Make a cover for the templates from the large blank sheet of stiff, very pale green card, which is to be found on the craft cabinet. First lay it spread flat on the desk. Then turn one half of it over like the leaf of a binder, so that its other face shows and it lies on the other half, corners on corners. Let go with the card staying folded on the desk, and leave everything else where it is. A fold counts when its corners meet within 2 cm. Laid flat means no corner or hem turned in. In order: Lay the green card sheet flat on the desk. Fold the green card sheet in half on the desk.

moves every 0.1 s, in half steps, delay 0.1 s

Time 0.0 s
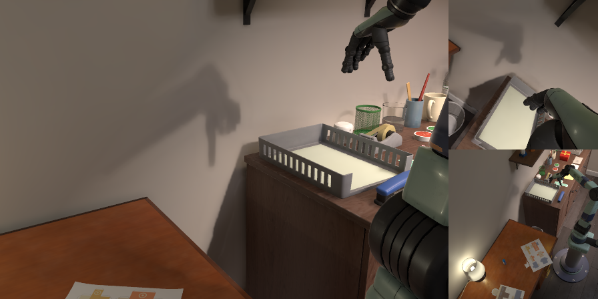C519 R577540491500600500448500585096t515488623i521606624m504606625r487607622l472604602e586480375

hold
Rt500499499i500502499
Rt500492497i500509496m500505498r500503499
Rt499485492i500515492m500510494r500508495l499505497
Rt501480487i500521486m500519487r500517489l499511492
Rt502482486i500519485m500519486r500519487l498518484
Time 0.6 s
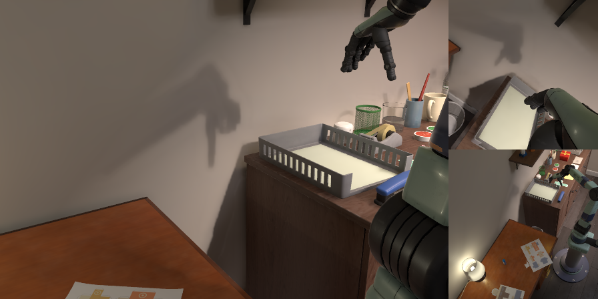C519 R577540491500600500448500585096t515481620i521611622m504611623r487610620l472605602e586480375

Rt500490491r500513490l499514487
Rt499494494m500507494r500507494
Rr500504496l499504495
Rl499503496
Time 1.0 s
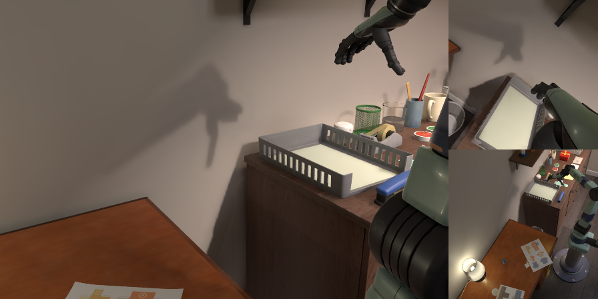C519 R577540491500600500448500585096t515464607i521629608m504629609r487628607l470622587e586480375

R504520518r500502498
R507552543502500498500
R512584569
R512602583502500498500
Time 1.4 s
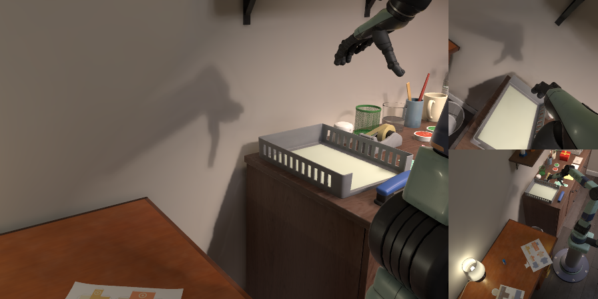C519 R577543493500600500448500585096t515464607i521630607m504631608r487631605l470623585e588481377

R512610587502500498500
R512610589504500498500
R512610589
R514610589504502496500
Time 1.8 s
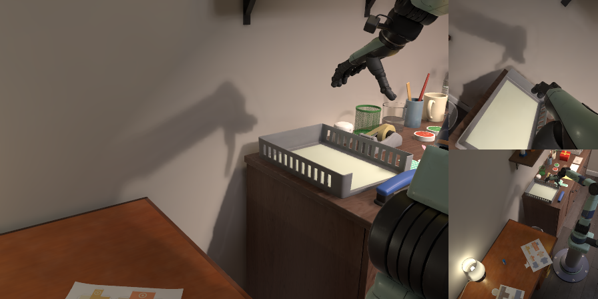C519 R579559506501600501448500585096t515464607i521630607m504631608r487631604l470624585e600487391

R514612587504502496500
R513616581
R513618577504500498500
R512622571504500498500
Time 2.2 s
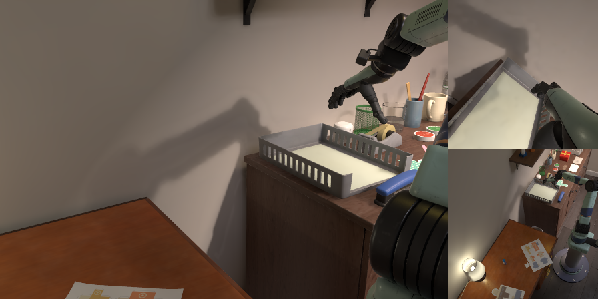C519 R582576520503600502448500585096t515464607i521630607m504631608r487631604l470624585e606496407

R508600555
R506564534
hold
hold
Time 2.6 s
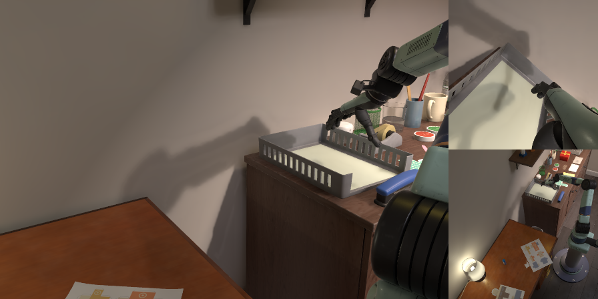C519 R583593530504600503448500585096t515464607i521630607m504631608r487631604l470624585e609505419

hold
R500502500
R500508500
R498538500e512518513
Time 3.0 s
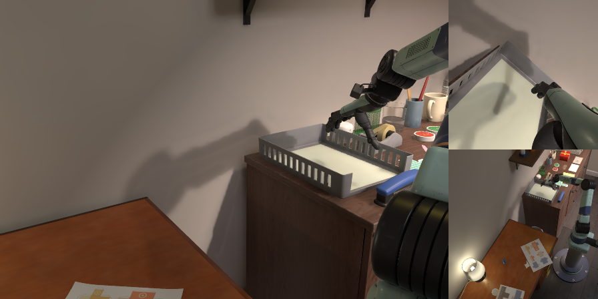C519 R583594530504600503448499585096t515464607i521630607m504631608r487631604l470624585e609506419

R494570503
R492594503500498500500
R492598503
R494588501
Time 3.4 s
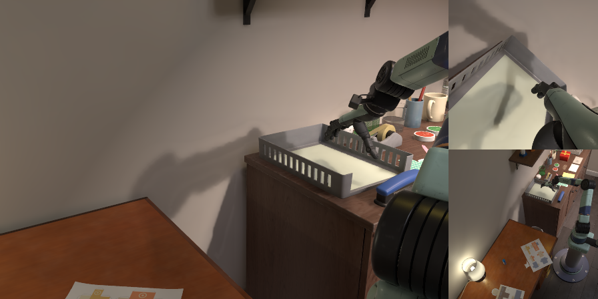C519 R583602531504600503448499585096t515464607i521630607m504631608r487631604l470624585e611509422

R494572501
R496554500
R498538500
R498526502
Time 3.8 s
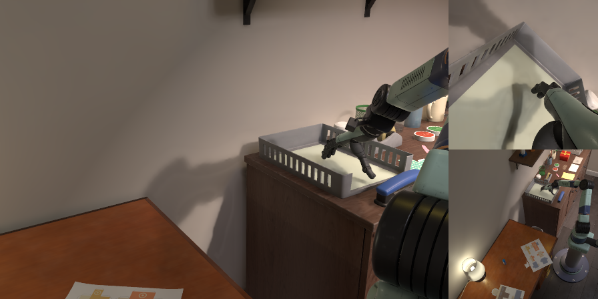C519 R582615531504600503447499585096t515464607i521630607m504631608r487631604l470624585e613515426

R497516506
R493510511
R492512515
R490514517
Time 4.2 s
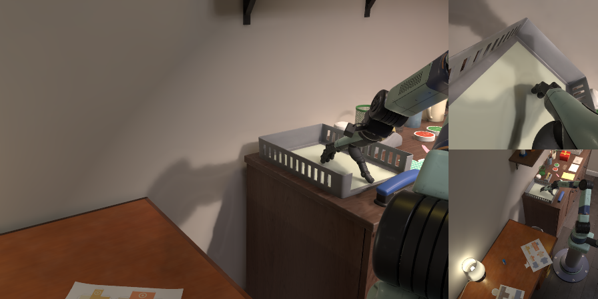C519 R582617532504600503447499585096t515463606i521630607m504631608r487631604l470624585e613516428

R490516515502500502500t500501501i500499500m500499501l500501499
R491518511
R495520507r500495505l501497503
R494520505t500507506i500496503m500498502r500494505l501496504
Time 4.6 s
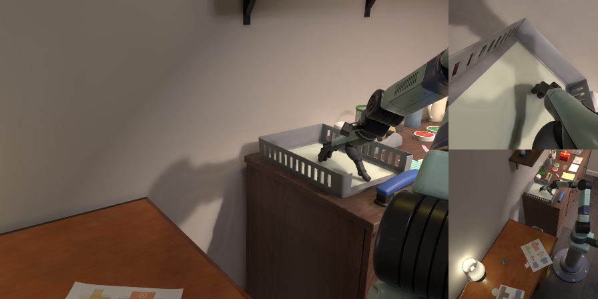C519 R580617534504600504448499585096t515463605i521629607m504630608r487631604l470624585e611517430

R494518505502498502500t500513510i500493505m500496503
R494516505t501520513i500489506m500494503
R493516505502498504500t501522514i500489506m500494503
R494516503i500490506
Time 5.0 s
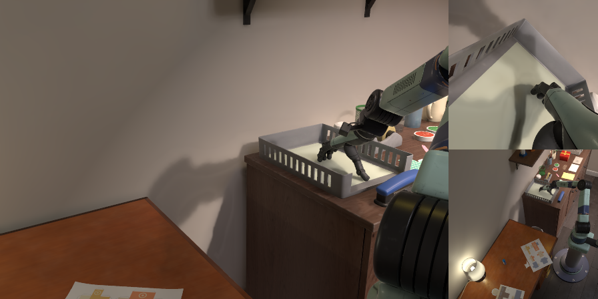C519 R580617535504600505447498585096t515463605i521627609m504629609r487625609l471620589e611518430

Rm500496502
Rt502520512i500492504r500499501l500500501
Rt502520512i500492504m500497501
Rt502520512m500497502
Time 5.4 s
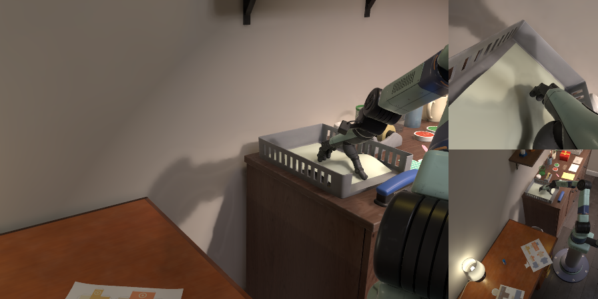C519 R579617536504600504447499585096t513467608i520623611m504625611r487625609l471620589e611518431

Rt503520512r500499501
Rt503521511i500492504m500497502r500498501l501499501
Rt503521511i500492504r500498502l501498502
Rt503519510
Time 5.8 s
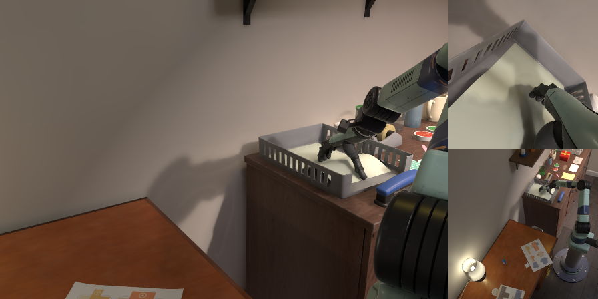C519 R579616536505600503447500585096t512469611i520621612m504623612r487623611l471620590e610517431

R498524498t503517509i501494503r500499501
R498520500502500504500r500499501l500499501
R498514500t503516508m500499501r500499501
R496508502r500499501l500499501
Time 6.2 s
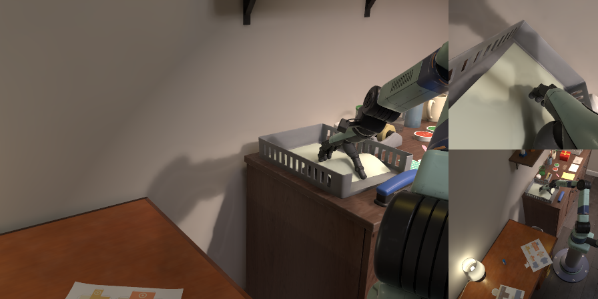C519 R579616536505600503447500585096t512471612i520620613m504622613r488622612l472618592e609517431

R494502503t503516507i500494503m500498502r500498501l500498502
R493496505507500505500t503515507i500494504m500497503r500497502
R493492507511500507500t502514506l500498502
R493486509513500509500t502513505i500495503m500497502r500497502l500498502
